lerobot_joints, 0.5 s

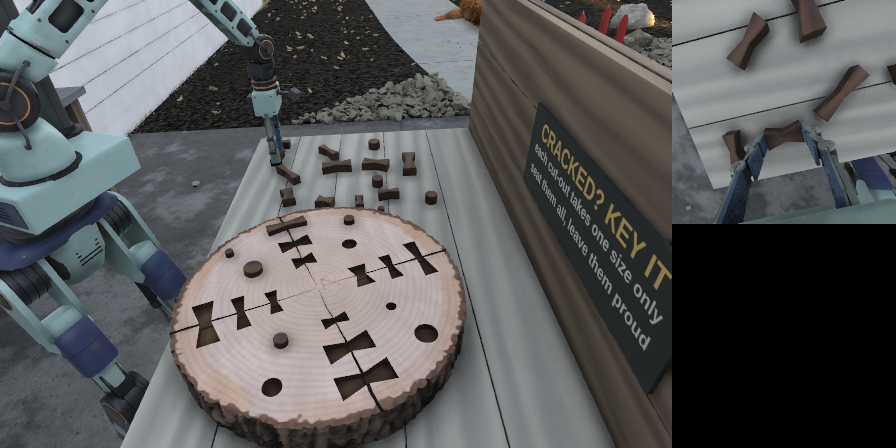R joints -60 49 6 92 -8 39 48, 258 489 37, 0 0 -100, 38 -92 0, 58. Torso joints 400. Base. Camera 903 -437 574, -37 72 -59, 91 40 -8
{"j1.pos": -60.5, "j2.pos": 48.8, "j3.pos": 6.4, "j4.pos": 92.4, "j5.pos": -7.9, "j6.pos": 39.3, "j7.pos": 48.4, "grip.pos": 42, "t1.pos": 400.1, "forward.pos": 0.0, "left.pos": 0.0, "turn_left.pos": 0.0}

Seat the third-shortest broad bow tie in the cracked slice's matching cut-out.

{"j1.pos": -58.2, "j2.pos": 43.0, "j3.pos": 6.1, "j4.pos": 95.8, "j5.pos": -6.5, "j6.pos": 41.6, "j7.pos": 48.9, "grip.pos": 36, "t1.pos": 400.2, "forward.pos": 0.0, "left.pos": 0.0, "turn_left.pos": 0.0}
